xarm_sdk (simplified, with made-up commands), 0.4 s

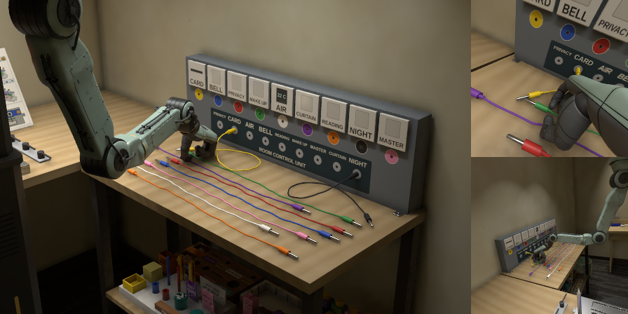R 646 268 798, -2 28 -96, 100 7 0, 7, tips 23 38 129, 24 75 131, 8 53 90, -13 49 80. Camera -502 -1263 1620, 60 70 -39, 76 -66 0
arm.set_servo_cartesian([645.8, 267.9, 797.7, 179.9, -16.2, 94.1])
arm.set_gripper_position(51)
arm.move_thumb(22.5, 37.6, 128.5)
arm.move_index(24.1, 74.6, 130.7)
arm.move_middle(8.3, 52.5, 89.8)
arm.move_ring(-13.4, 48.5, 79.8)

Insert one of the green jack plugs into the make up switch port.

arm.set_servo_cartesian([645.9, 268.1, 795.8, 180.0, -16.1, 94.1])
arm.set_gripper_position(36)
arm.move_thumb(22.5, 39.5, 128.4)
arm.move_index(24.2, 72.7, 130.7)
arm.move_middle(8.3, 52.5, 90.0)
arm.move_ring(-13.3, 48.5, 80.2)
